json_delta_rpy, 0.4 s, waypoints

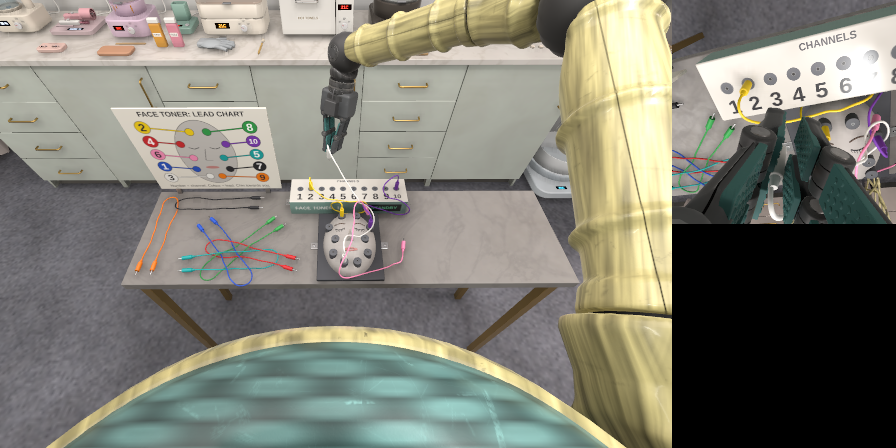R 833 7 230, -25 14 -96, -51 -86 0, 11. Base. Camera 125 -1 808, 60 0 -80, 0 -100 0

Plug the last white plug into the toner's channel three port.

{"arm": {"position": {"x": 10.9, "y": 25.8, "z": -55.6}, "rotation": {"roll": 1.7, "pitch": 2.1, "yaw": 0.8}, "grip": 0.05}}
